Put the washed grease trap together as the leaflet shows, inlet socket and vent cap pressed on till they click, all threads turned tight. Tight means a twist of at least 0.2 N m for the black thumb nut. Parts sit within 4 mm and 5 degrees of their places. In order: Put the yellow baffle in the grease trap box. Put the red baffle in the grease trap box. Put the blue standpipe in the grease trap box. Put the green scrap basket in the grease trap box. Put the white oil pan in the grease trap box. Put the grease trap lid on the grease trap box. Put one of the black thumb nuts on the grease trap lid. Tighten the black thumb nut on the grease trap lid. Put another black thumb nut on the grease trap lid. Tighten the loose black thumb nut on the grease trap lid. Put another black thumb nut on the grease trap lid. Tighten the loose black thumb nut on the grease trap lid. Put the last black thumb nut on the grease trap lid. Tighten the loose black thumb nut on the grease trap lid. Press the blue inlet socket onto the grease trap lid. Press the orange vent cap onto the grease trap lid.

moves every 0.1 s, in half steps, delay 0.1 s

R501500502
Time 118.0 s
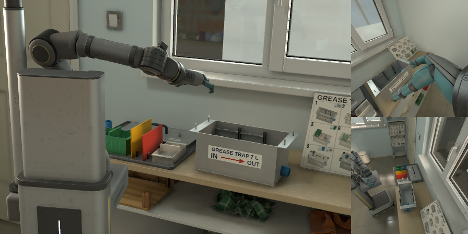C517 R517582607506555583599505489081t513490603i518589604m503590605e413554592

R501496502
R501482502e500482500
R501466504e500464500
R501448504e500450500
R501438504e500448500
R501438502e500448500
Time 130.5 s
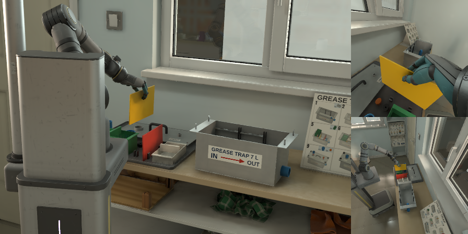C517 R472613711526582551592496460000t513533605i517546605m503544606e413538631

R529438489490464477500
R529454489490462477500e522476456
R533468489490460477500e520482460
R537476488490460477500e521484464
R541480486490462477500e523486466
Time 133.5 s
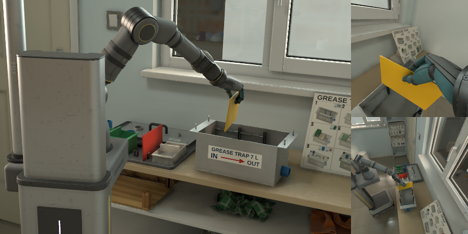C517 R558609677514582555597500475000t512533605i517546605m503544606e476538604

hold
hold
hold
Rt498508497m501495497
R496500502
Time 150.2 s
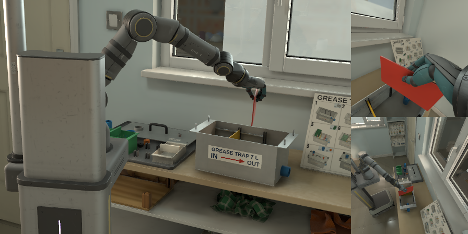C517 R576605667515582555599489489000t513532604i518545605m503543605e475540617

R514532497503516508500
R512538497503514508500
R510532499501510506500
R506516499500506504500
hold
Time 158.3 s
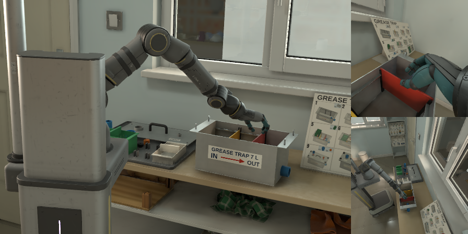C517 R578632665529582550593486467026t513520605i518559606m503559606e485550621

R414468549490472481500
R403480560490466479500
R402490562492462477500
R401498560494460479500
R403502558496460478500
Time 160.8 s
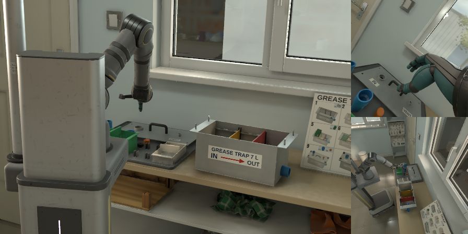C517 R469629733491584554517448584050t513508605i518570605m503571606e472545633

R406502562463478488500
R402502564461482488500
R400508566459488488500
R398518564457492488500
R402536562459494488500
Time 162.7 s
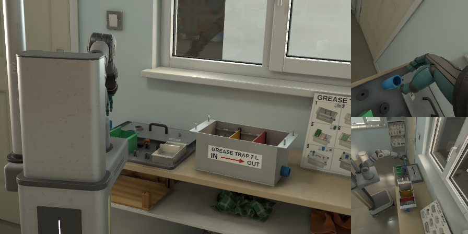C517 R433645756500600500496500600050t513508605i518570605m503571606e441562660

hold
hold
hold
R500518498
R500540496
R500558496
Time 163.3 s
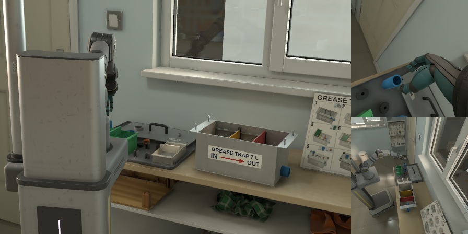C517 R433646756500600500496500600050t513508605i518570605m503571606e441562660

R500564498
R500554498
R500542498
R500524500
hold
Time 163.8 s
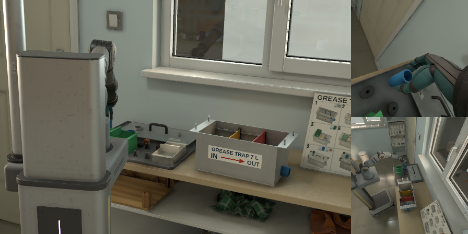C517 R433658755500600500496500600050t513508605i518570605m503571606e440569663

hold
Rt500503500i500497500m500497500
Rt500505500i500495500m500495500
Ri500495500m500495500
Rt500505500i500495500m500495500
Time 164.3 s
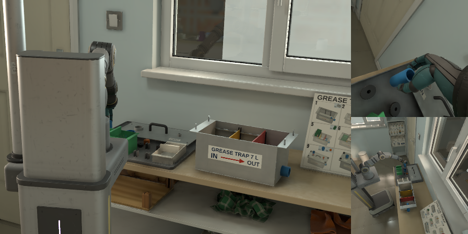C517 R433660755500600500496500600044t513511605i518567605m503567606e440570664

Rt500504500i500495500m500494500
Rt500504500i500495500m500494500
Rt500504500i500495500m500494500
Rt500505500i500495500m500494500
Rt500505500i500495500m500494500
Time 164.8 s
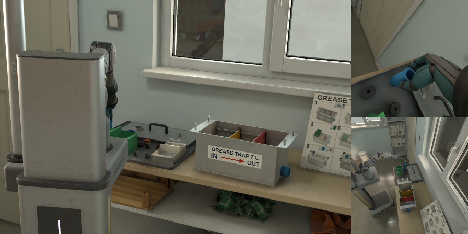C517 R433660755500600500496500600031t513516605i518560605m504559606e440570664

Rt500502500i500499500m500499500
Rt500506498i499497499m500499498
Rt501511497i499495498m500498498
Rt501513497i499493498m500496498
Rt501511498
hold
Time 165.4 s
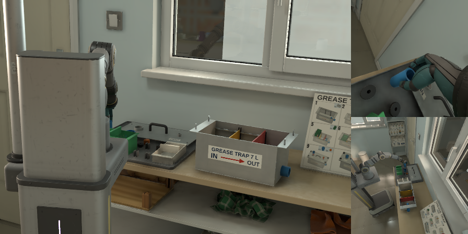C517 R433660755500600500496500600028t513518604i518559605m503558605e440570664

hold
R506474497t500511498
R512448495500502500500
R523418488500506500500
R536404478500510500500
R557402466500512500500
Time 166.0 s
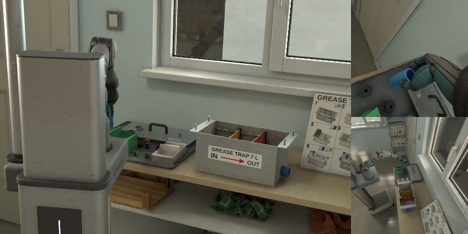C517 R434653754500600500497500600027t513518604i517559605m503558605e441564661

R576410456500514500500
R591428449500516500500
R601442444500518500500
R607458439498520500500
R610466437498522500500
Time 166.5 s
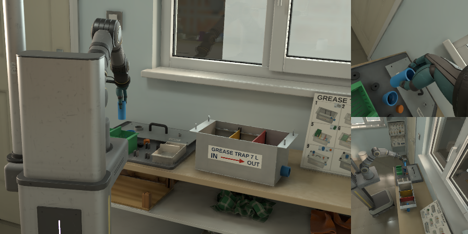C517 R450634745500600501508499600027t513518604i517559605m503558605e447548650

R612472437498524500500
R614474434500524500500
R612476437500524500500
R612476437500524500500
R612476437498526500500
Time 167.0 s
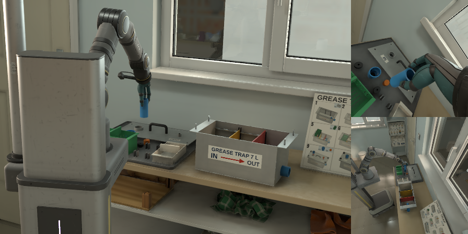C517 R475627730500600501525499597027t513518604i517559605m503558605e453540639

R612474437498526500500
R612474437500528500500
R610474437500528500500
R610476435500528500500
R612474437500528500500
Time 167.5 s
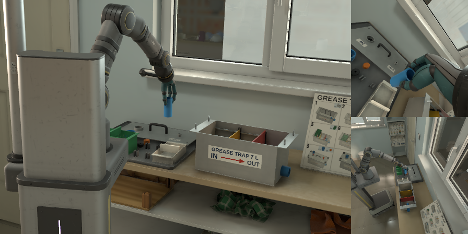C517 R499622715500600501545499589027t513518604i517559605m503558605e458536630

R612474437500528500500
R612474437500528500500
R610474437500528500500
R610476437500528500500
R612476437500528500500
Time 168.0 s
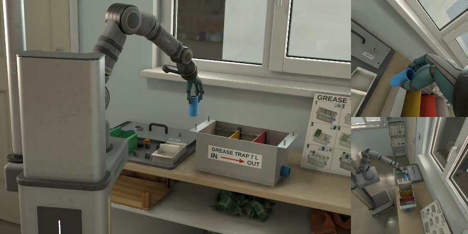C517 R524616701500600501563499578027t513518604i517559605m503558605e463536625

R612476437500528500500t499510498i500493499
R612474437500526500500
R610474437500526500500
R610474437500526500500
R610474437500526498500
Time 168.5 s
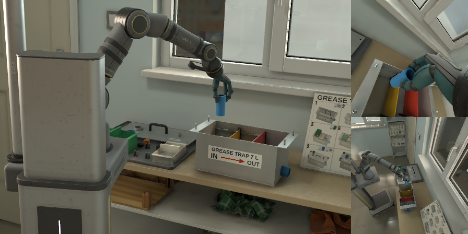C517 R549611686499600501578500563027t512518604i518558605m503558605e470539624

R610478437500524498500
R611482439500522498500
R611498439500522500500
R607516441500522500500
R595546444500520500500
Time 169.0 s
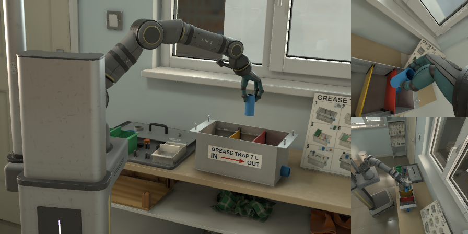C517 R573607671499600501588500548027t512518604i518558605m503558605e481548624

R580572454500518498500
R557596468500516498500t502510498i500493498
R536608482500516498500
R517600490500512498500
R506580497500510498500
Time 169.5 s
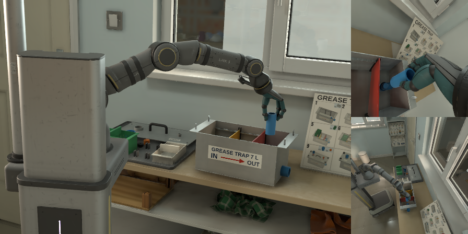C517 R590623661499600501594500535027t512518604i518558605m503558605e493564624

R502546500
R500522502
hold
hold
hold
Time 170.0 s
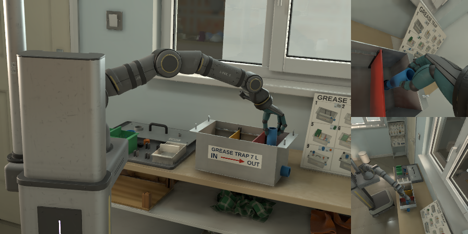C517 R591634661500600501595500530027t513518604i518558605m503558605e495568625

hold
hold
R496500500
R496500502
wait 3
R498520500
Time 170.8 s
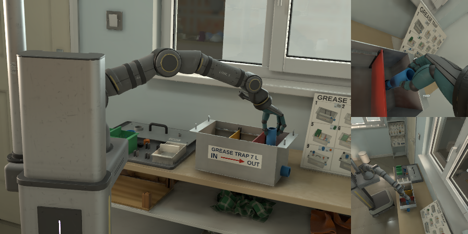C517 R591634661500600501595500531027t513518604i518558605m503558605e494568626

R496540500502500502500
R496550500
R498542502
R498534502
R498528502
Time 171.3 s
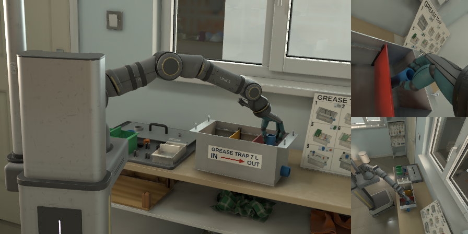C517 R590641661499600502595500530027t513518604i518558605m503558605e495571626

R500518500
R500510500
hold
hold
hold
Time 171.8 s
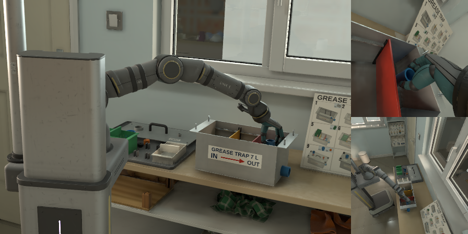C517 R590646661499600502595500531027t513518604i518558605m503557605e496573626

R500506500502500500500
R500512500504500502500
R500516498504500504500
R502514498504500504500
R500510498
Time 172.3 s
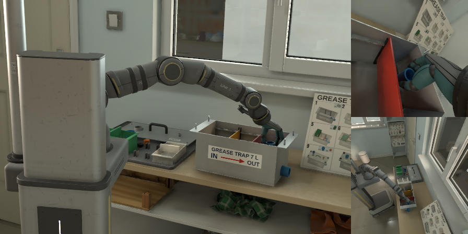C517 R590648661498600504595500531027t513518604i518558605m503557605e497574625

R500506500
R498506502
hold
Rt501511498m501497500
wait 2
Rt501506499i499497499m500498499
Rt499500500i500499500m499500500
Rt500499500i500501500m500501500
Rt500498500i500502500m500502500
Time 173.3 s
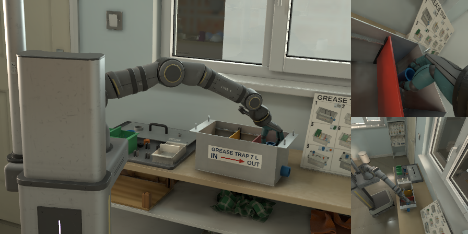C517 R590648661498600505595501530029t512517604i518559605m503558605e497575624

Rt500498500i500502500m500502500
Rt500497500i500503500m500503500
Rt500494500i500508500m500509500
hold
Rm500508500
Rm500507500
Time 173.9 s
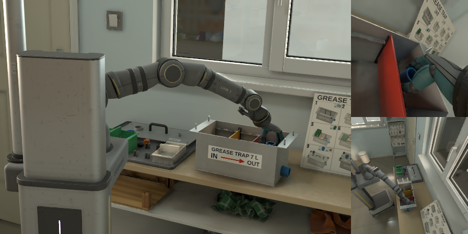C517 R590649661497600505595501531042t512511604i518566605m504565605e497575625

hold
Rm499506499
R504490500
R504474498
R504456498m499505500
R504438498
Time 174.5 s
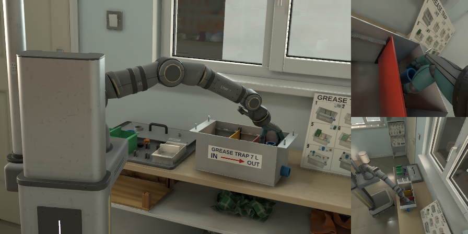C517 R590648662497600505595501531046t512510604i518568605m504569605e497575625

R504432498
R500438498
R498454500m499499500
R498474500m500496500
hold
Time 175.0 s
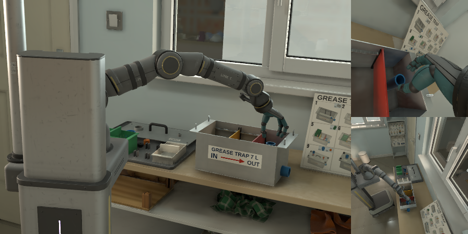C517 R590635661498600505595500531048t512510604i518568605m503573605e495568624

R500496500
hold
hold
hold
R494484503502508500500t500503500i499497500m500498500
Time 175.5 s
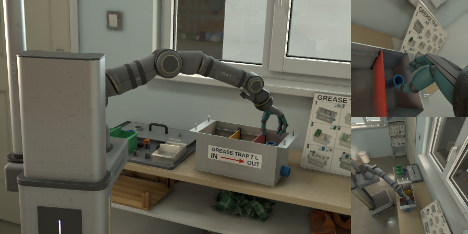C517 R590634661498600505595501530047t512509604i518568605m503569605e495568624

R486466505504516498500t500505500i499495500m500492500
R477450510506528495500m500495500
R467448511508536495500t500505500i500495500m500496500
R457452514510540495500t500504500i500496500m500496500
R451460515510542495500t500504500
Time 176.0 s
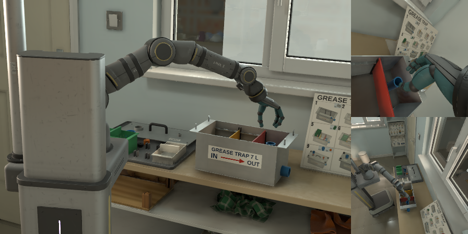C517 R586626663501600509599497513035t512515604i517562605m503563605e490560627

R447470517510544497500t501500500i501500500m500501500
R447478517512544497500t501510498i500494499m500498499
R448486519512544499500t500501500i500499500m500499500e442478540
R446490519512542499500t500508499i500496500m500497500e443484538
R446492519514542501500t501516496i500490498m500494499e443490538
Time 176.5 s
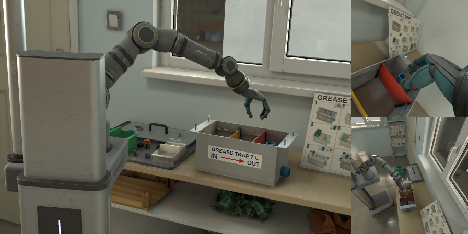C517 R575620667508598517598495480025t513521604i518558605m503560605e475551637

R444494520514542501500t500498501i500502501m500500501e441494538
R440496520516542500500i500505501
R434500521518540502500
R420500526522534500500
R407502531524528500500
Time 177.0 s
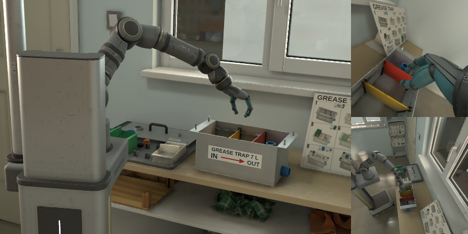C517 R562619672515595526586500450026t513520605i518559605m503559606e463549645

R391502537526518499500
R383502540524510500500
R380502542522502500500
R378504544518498502500
R378504544511496507500
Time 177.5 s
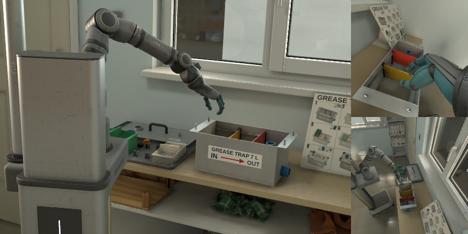C517 R537619681520589542581509442027t513519605i518560605m503559606e443543646

R380504544505496512500
R380502544501494514500
R380502546499494514500
R380502546497494514500
R380502546491494515500
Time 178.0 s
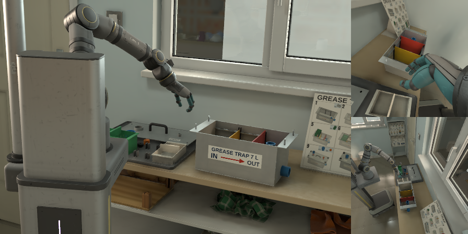C517 R510620691511588546582518445028t513519605i518560605m503559606e428539640

R380500548485496516500
R380500548479498516500
R380500550476500516500
R380502550471500515500
R380502550469494509500
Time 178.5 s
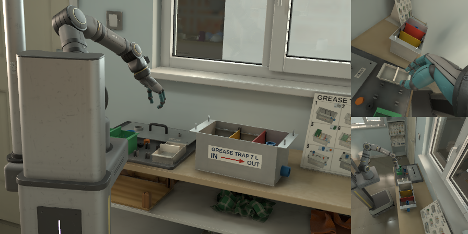C517 R483620702500594535580520444028t513519605i518560605m503559606e419541639

R380506550468488503500
R380512548470482499500
R382522546472478497500
R392540543473476495500
R407558537477476494500
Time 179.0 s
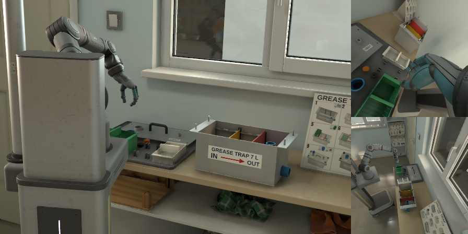C517 R456623712497599511586508449028t513519605i518560605m503559606e412550645

R434568527483482494500
R461564516490488497500
R483544508494494499500
R496520502498496500500
hold
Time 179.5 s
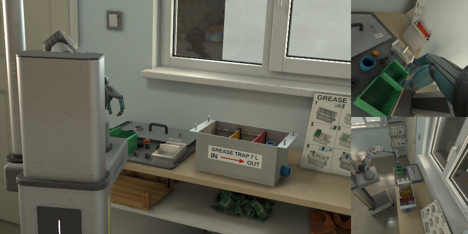C517 R444636717500600500591500459028t513519605i518560605m503559606e407562652

R502500500
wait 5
R504500500
R506500499
hold
hold
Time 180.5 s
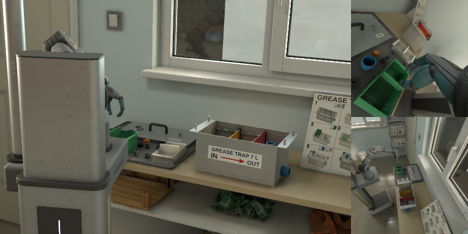C517 R445636717500600500591500459028t513519605i518560605m503559606e407562652

hold
R502524500
R504550500498500500500
R504576498
R504584500
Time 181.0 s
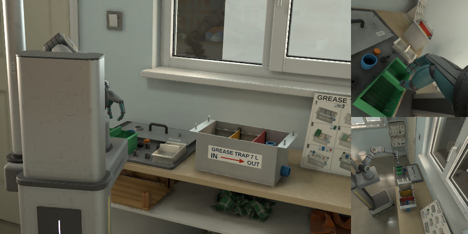C517 R445641717500600500591500459028t513519605i518560605m503559606e407564653

R502574500
R502556500
R502530500
hold
R502502500
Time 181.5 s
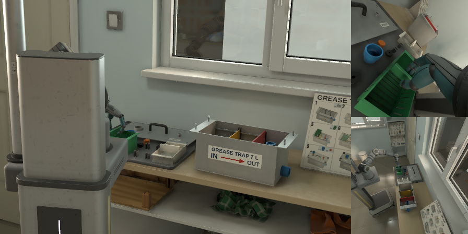C517 R445655717500600499591500459028t513519605i518560605m503559606e407572656

Rt500505500i500497500m500496500
Rt500507500i500494500m500494500
Rt500507500
Rt500506500i500494500m500494500
Rt500505500i500494500m500494500
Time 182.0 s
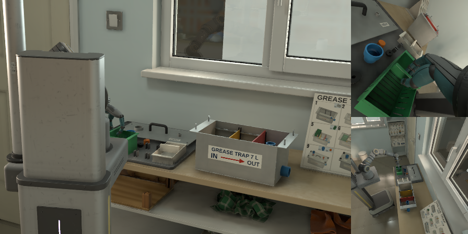C517 R445655717500600500591500459016t513526605i518554606m503554606e407572656

Rt500505500i500494500m500494500
Rt500501500i500494500m500494500
Ri500494500m500494500
Ri500493499m500499499
Rt500506498i500497498m500498498
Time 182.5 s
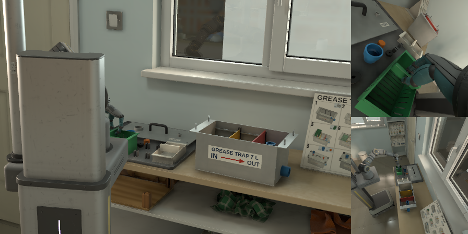C517 R445655717500600500591500459006t513528605i518546606m503546606e407572656

Rt501512496i499497498
Rm501497499
Rt501510497
Rt500508498
hold
hold
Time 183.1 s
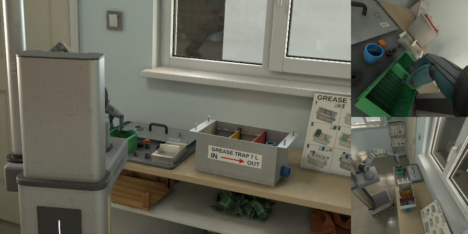C517 R445655717500600500591500459004t513530605i517547605m504547606e407572656

R504476498
R508448497500496500500
R520418494500484500500
R535402490500472500500
R551400485500464500500
R564408480500460500500
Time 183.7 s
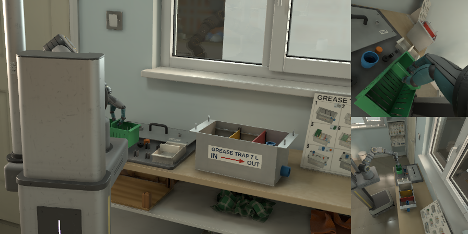C517 R448643716500600500594500467004t513530605i517547606m504546606e407563652

R576424474500456500500
R586436473500456500500
R596446470500456500500
R605452467500456500500
R615456465500456498500
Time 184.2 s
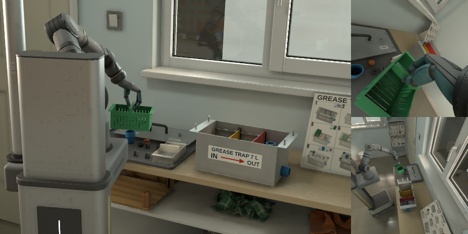C517 R465626710500600500600500499004t513530605i517547606m504546606e413546641

R617458464500456498500
R617458464500456500500
R617458464500456500500
R617460464500456500500
R617460464500456500500
